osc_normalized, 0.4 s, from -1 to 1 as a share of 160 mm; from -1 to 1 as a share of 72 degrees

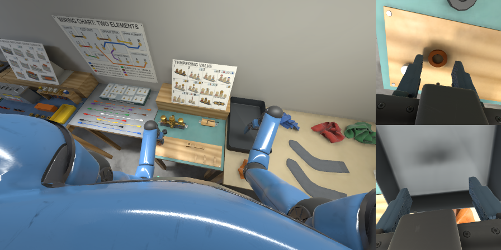R 537 -342 142, 1 1 -100, 6 -100 0, 94. L 396 283 35, 0 0 -100, 1 -100 0, 48. Base. Head 11 60. Camera 96 12 882, 49 9 -87, 19 -98 0

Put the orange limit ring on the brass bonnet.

[-0.041, -0.098, 0.002, 0.002, 0.007, -0.038, -1.00, 0.000, 0.000, 0.000, 0.000, 0.000, 0.000, -0.02, 0.000, 0.000, 0.000, 0.000, 0.000]
